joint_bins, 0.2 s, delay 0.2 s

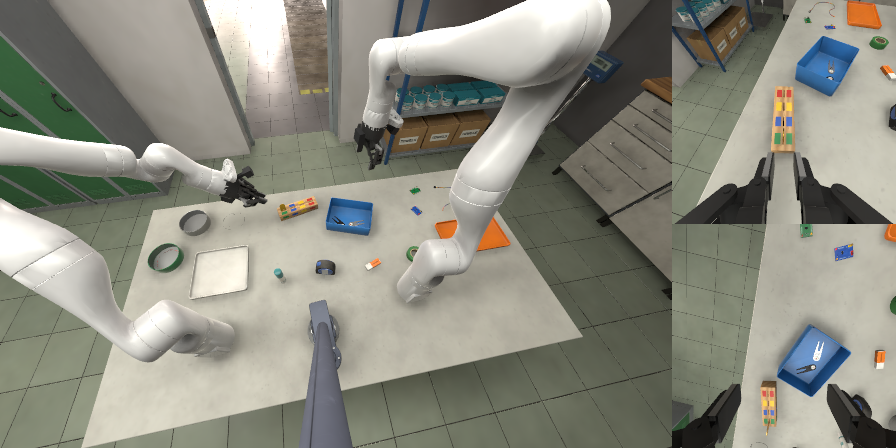R joints -11 17 -21 97 2 64 89, 474 -266 264, 5 8 -100, -99 -16 -6, 85. L joints -34 41 -53 114 -13 26 84, 478 130 158, 10 -62 -78, -98 -17 2, 21. Camera -94 -17 811, 51 -13 -85, -24 -97 0

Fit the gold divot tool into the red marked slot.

128 128 128 128 128 128 128 255 130 131 129 129 129 123 128 62
